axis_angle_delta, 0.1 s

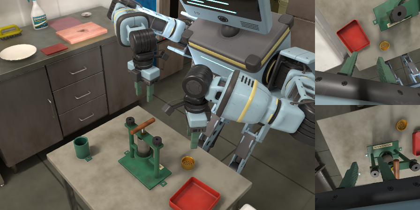R 477 -86 259, -1 0 -100, -3 100 0, 46. L 501 164 234, 0 0 -100, -62 -78 0, 47. Base. Camera 1035 571 857, -55 -58 -60, -73 69 0

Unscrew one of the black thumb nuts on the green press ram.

right position: 1.8 0.3 -0.9; rotation: -0.01 -0.01 -1.00 26.5
left position: 0.0 0.0 0.0
base: 0.0 0.0 0.0
